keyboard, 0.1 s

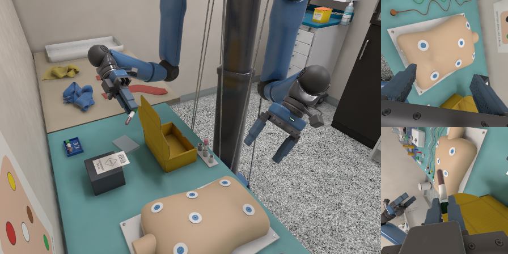R -190 424 695, 54 53 -66, -55 81 20, 15. L 201 451 523, -54 77 -34, -83 -55 6, 94. Base. Camera 706, 0 58 81, 100 0 0

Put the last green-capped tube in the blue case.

R> a16 f12 w5 k1 q2 j3 x4
